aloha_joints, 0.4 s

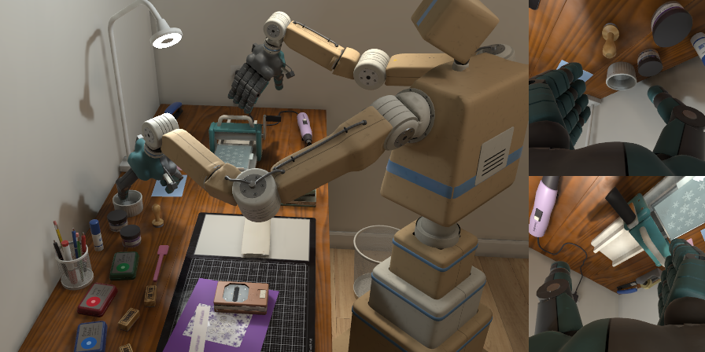R joints 83 -9 40 3 -98 -64, 728 74 239, 32 0 -95, -6 100 -2, 156, tips 0 -96 181, 43 93 184, 14 93 184, -14 93 184, -43 93 184. L joints 22 65 78 -115 73 87, 609 615 137, 50 0 -86, -3 100 -1, 105, tips 0 67 180, 43 -64 183, 14 -64 183, -14 -64 183, -43 -64 183. Torso joints 452. Camera -663 1232 1017, 65 -55 -53, -65 -76 0
[0.385, 1.137, 1.356, -2.007, 1.276, 1.517, 0.67, 0.000, 0.067, 0.180, 0.043, -0.064, 0.183, 0.014, -0.064, 0.183, -0.014, -0.064, 0.183, -0.043, -0.064, 0.183, 1.454, -0.152, 0.707, 0.053, -1.708, -1.118, 1.00, 0.000, -0.096, 0.181, 0.043, 0.093, 0.184, 0.014, 0.093, 0.184, -0.014, 0.093, 0.184, -0.043, 0.093, 0.184, 0.452]

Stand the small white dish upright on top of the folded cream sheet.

[0.643, 0.992, 1.038, -2.167, 1.303, 1.344, 0.68, 0.000, 0.067, 0.180, 0.043, -0.064, 0.183, 0.014, -0.064, 0.183, -0.014, -0.064, 0.183, -0.043, -0.064, 0.183, 1.451, -0.153, 0.713, 0.051, -1.714, -1.117, 1.00, 0.000, -0.096, 0.181, 0.043, 0.093, 0.184, 0.014, 0.093, 0.184, -0.014, 0.093, 0.184, -0.043, 0.093, 0.184, 0.452]
